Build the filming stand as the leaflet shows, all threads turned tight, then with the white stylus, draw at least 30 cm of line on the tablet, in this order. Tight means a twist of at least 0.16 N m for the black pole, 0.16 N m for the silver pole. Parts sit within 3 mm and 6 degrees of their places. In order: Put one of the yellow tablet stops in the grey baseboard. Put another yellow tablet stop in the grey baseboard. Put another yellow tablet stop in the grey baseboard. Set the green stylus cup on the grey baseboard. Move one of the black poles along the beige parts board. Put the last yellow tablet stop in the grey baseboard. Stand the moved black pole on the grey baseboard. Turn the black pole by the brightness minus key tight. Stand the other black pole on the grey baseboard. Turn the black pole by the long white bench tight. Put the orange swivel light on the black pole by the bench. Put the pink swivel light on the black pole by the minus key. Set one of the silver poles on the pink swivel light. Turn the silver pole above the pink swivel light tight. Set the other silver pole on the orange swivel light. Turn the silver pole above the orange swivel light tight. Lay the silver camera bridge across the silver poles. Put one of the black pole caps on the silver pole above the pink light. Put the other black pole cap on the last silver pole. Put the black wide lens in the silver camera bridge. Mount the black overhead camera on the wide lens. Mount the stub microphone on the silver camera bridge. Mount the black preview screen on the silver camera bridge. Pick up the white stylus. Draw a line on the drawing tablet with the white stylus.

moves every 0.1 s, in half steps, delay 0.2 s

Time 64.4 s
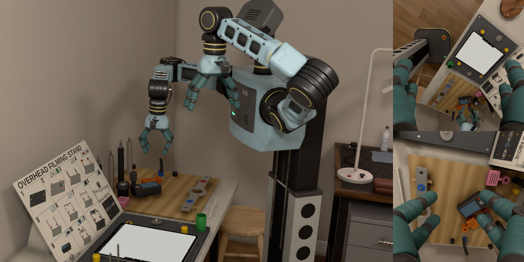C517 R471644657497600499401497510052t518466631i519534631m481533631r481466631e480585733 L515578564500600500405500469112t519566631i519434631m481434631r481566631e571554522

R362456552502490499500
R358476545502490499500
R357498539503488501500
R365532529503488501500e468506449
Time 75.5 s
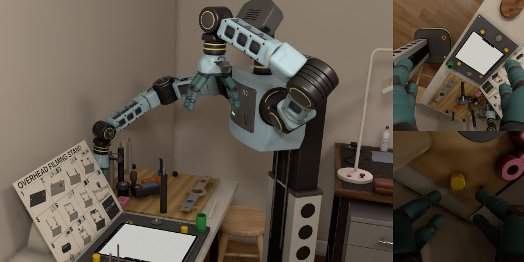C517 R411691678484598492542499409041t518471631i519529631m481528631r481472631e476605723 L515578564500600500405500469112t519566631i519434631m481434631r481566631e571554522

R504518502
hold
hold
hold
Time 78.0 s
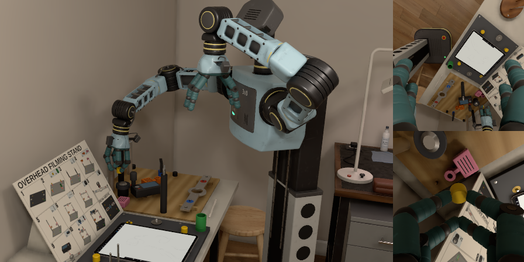C517 R433667663486598489568501427013t519486628i519516630m481504625r481496625e479594732 L515578564500600500405500469112t519566631i519434631m481434631r481566631e571554522

R550558378499466498500
R535560380500468500500
R523560388500472500500
R513550409498480501500
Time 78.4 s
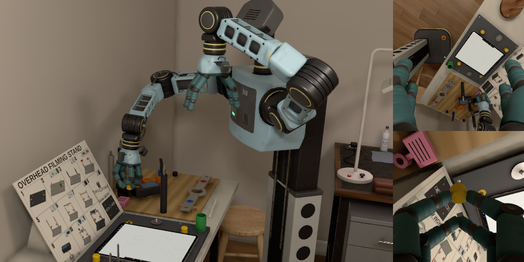C517 R445674643490599486582501442013t519486628i519515630m481504625r481496625e473598718 L515578564500600500405500469112t519566631i519434631m481434631r481566631e571554523

R506536432498486501500
R502520463
hold
R501502497t499536475i501449443
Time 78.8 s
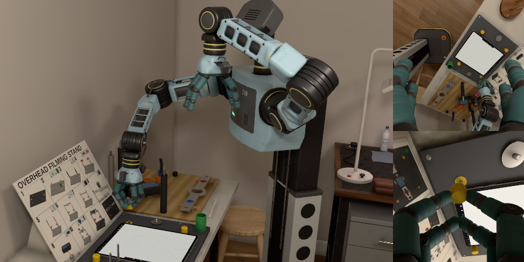C517 R449684624492599485590500456013t519486628i519515630m481504625r481496625e470604701 L515578564500600500405500469112t519566631i519434631m481434631r481566631e571554523

hold
hold
hold
hold
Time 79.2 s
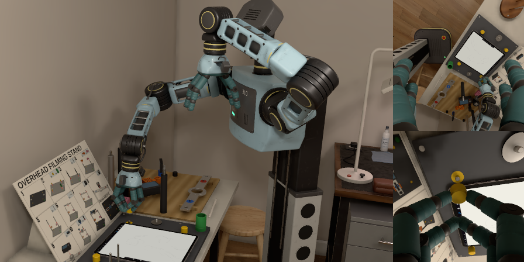C517 R449686620492599485591501458013t519486628i519515630m481504625r481496625e470605699 L515578564500600500405500469112t519566631i519434631m481434631r481566631e571554523

R500498504
hold
hold
hold
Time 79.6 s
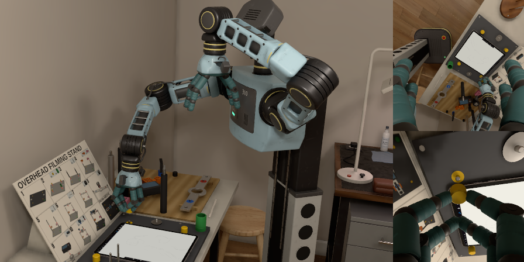C517 R449686620492599485591501458013t518486628i519515630m481504625r481496625e470605699 L515578564500600500405500469112t519566631i519434631m481434631r481566631e571554523

R498518501499500491500
R497536502496500483500
R498544504498500485500
R499540503t500536476i501449442
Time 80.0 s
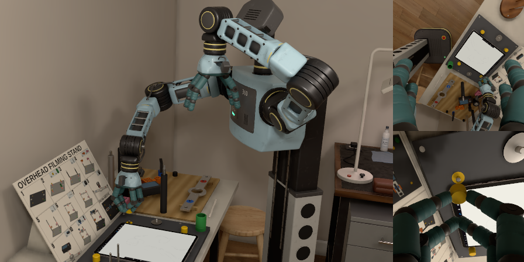C517 R449687620495599485591498458013t518486628i519515630m481504625r481496625e471606699 L515578564500600500405500469112t519566631i519434631m481434631r481566631e571554523

R501530502
R501526502499500498500
R501526502
R502526503
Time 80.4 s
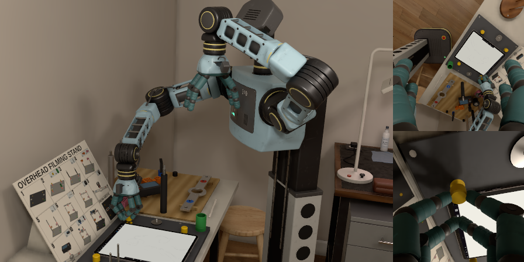C517 R448694621500599484590493458013t518486628i519515630m481504625r481496625e472610697 L515578564500600500405500469112t519566631i519434631m481434631r481566631e571554523

R501526502
R501530502
R501530502t501537472i500449446
hold
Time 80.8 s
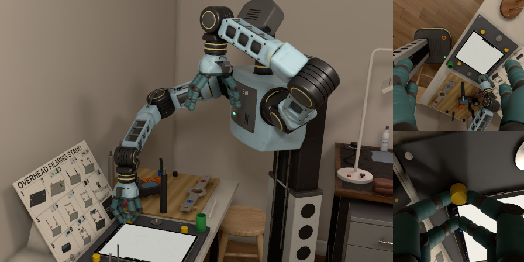C517 R448696621501599483590492458013t518486628i519515630m481504625r481496625e472612696 L516577564500600500405500469112t519566631i519434631m481434631r481566631e571554522

R501516502
R504506502t500535475
R504498502
R504494502
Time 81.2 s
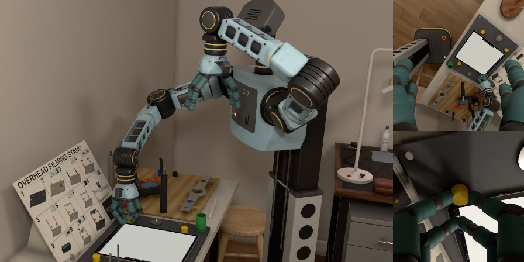C517 R448697621501599484590492458013t519488627i519517630m481504625r481496625e473612695 L515578564500600500405500469112t519566631i519434631m481434631r481566631e571554523

R504494502
hold
hold
R503494501t500528483i500454464m500467471r500533471
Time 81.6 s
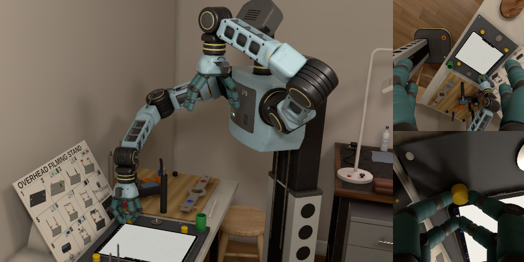C517 R448697621501599484590492458013t518487627i519517630m481504625r481496625e472612696 L515578564500600500405500469112t519566631i519434631m481434631r481566631e571554523

R503492501t500511495i500481492m500487492r500513492
Rt500499500i500501500m500501500r500499500
R504488502t500497500i500503500m500503500r500497500
R507474503501498502500t500496500i500505500m500504500r500496500
R513456509501494502500t500487502i500512500m500516503r500484503
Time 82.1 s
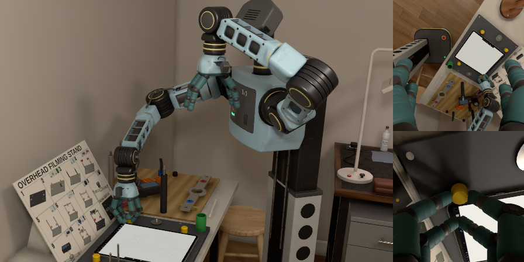C517 R448696621501599483590492458016t518486628i519518631m481506626r481494626e472612696 L515578564500600500405500469112t519566631i519434631m481434631r481566631e571554522

R525430520503480501500t500486502i500510500m500518504r500482504
R538406533506464501500t500490502i500507500m500517504r500483504
R551390543510448501500t500496501m500511502r500489502e489434550
R559386548510440501500t500499501m500507501r500493501
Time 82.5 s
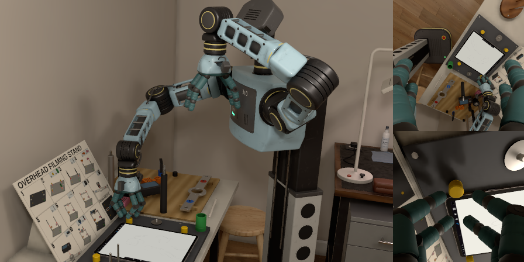C517 R450691621500599484591493460031t518477629i519525631m481514627r481486627e471608699 L515578564500600500405500469112t519566631i519434631m481434631r481566631e571554522

R566386551511436502500m500504501r500496501
R569388556511434502500
R574392560511434502500
R576400563509436504500
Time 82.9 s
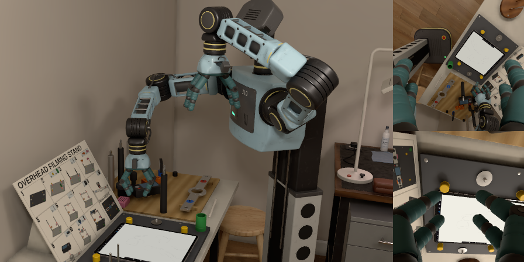C517 R459670629503599489600496493043t518470631i519529631m481528630r481472630e470597709 L515578564500600500405500469112t519566631i519434631m481434631r481566631e571554523

R576422563509440504500
R574448560508446505500
R562492548508454505500
R547528536505462504500
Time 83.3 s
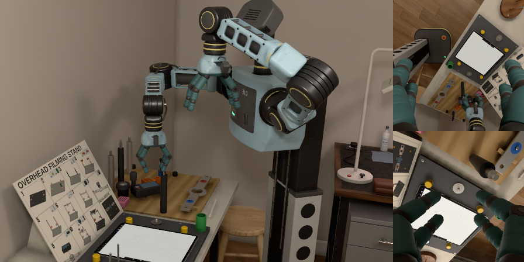C517 R472653639502600495595499531043t518470631i519530631m481530631r481471631e472588718 L515578564500600500405500469112t519566631i519434631m481434631r481566631e571554522

R528550522504472502500
R515552512503480501500
R507536507
R504518502
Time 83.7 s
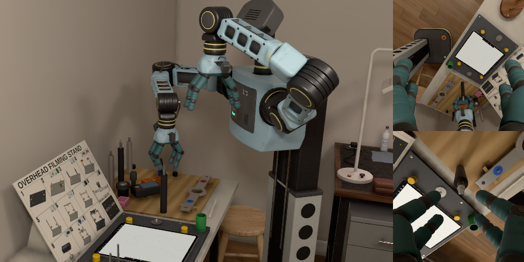C517 R481655646500600499585501553043t518470631i519530631m481530631r481471631e474589722 L515578564500600500405500469112t519566631i519434631m481434631r481566631e571554523

hold
hold
hold
R501522502e498502494
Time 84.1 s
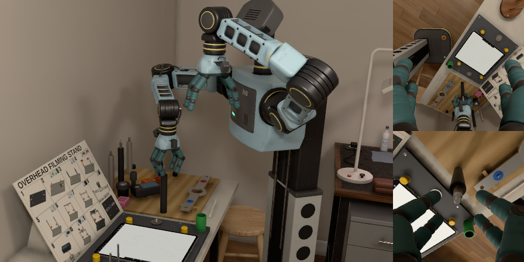C517 R482659647500600500582500557043t518470631i519530631m481530631r481471631e474591722 L515578564500600500405500469112t519566631i519434631m481434631r481566631e571554523

R499544503
R499552503
R501542502
R501524502
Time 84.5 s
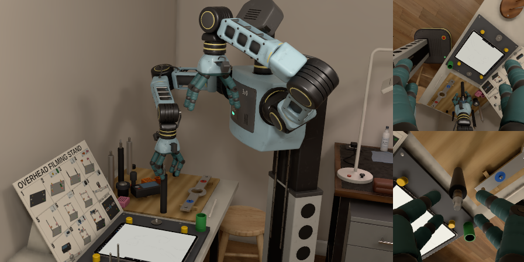C517 R482664647500600500582500557043t518470631i519530631m481530631r481471631e473592721 L515578564500600500405500469112t519566631i519434631m481434631r481566631e571554522

hold
R501502502
hold
hold
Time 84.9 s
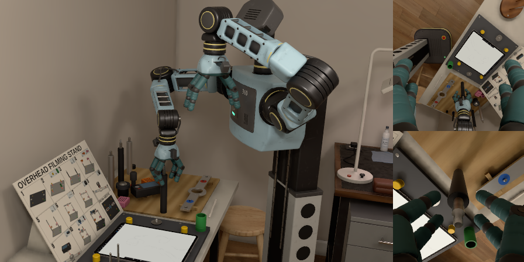C517 R481668647500600500582500557043t518470631i519530631m481530631r481471631e473594721 L515578564500600500405500469112t519566631i519434631m481434631r481566631e571554522

Rt500511500i500489500m500488500r500512500
R503502501t500512500
Rt500512500i500488500m500488500r500512500
Rt500505500i500495500m500498500r500502500
Rt500507498i500488497m500488496r500512496
Rt500517492i500473487m500473487r500526487
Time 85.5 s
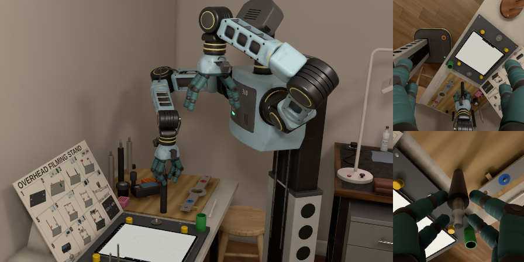C517 R481669647500600500582500557025t518480631i519521631m481521631r481480631e473594721 L515578564500600500405500469112t519566631i519434631m481434631r481566631e571554522

Rt500527485i500460475m500461475r500538475
R501496502t500527484i500460473r500531477
R501476502501498502500t500528485i500459472m500472480r500528480
R501454497501496502500i500458472
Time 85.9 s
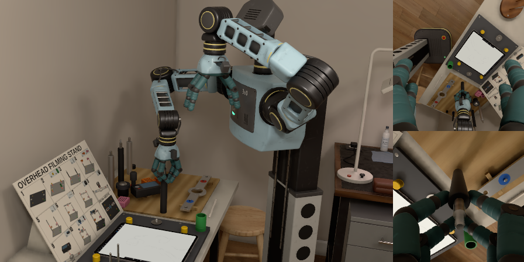C517 R482669647500600500582500557018t518484630i519518631m481505626r481495626e473594721 L515578564500600500405500469112t519566631i519434631m481434631r481566631e571554522

R499440477500482500500
R498438452500462500500
R492448417500440500500
R489462393500428500500
